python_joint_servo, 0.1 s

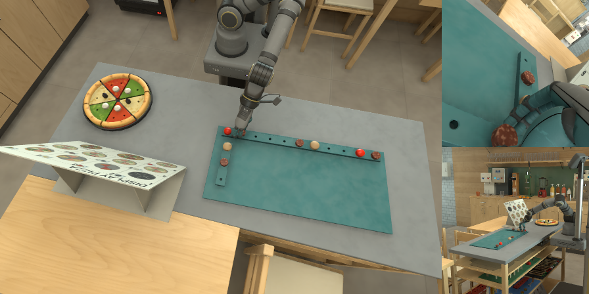R joints -88 47 -75 117 43 25 15, 484 134 37, 0 0 -100, 94 -34 0, 21, tips 12 20 105, 18 54 106, 4 54 105. Torso joints 464. Base. Camera 880 164 763, -40 -11 -91, -24 97 -1
arm.servo_j([-1.535, 0.813, -1.301, 2.043, 0.753, 0.430, 0.260])
arm.gripper.move(0.021)
arm.move_thumb(0.012, 0.020, 0.105)
arm.move_index(0.018, 0.054, 0.106)
arm.move_middle(0.004, 0.054, 0.105)
torso.move(0.464)
base.move(0.000, 0.000, 0.000)

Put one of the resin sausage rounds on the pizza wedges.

arm.servo_j([-1.565, 0.793, -1.400, 2.048, 0.743, 0.489, 0.223])
arm.gripper.move(0.006)
arm.move_thumb(0.014, 0.032, 0.102)
arm.move_index(0.017, 0.045, 0.103)
arm.move_middle(0.004, 0.052, 0.104)
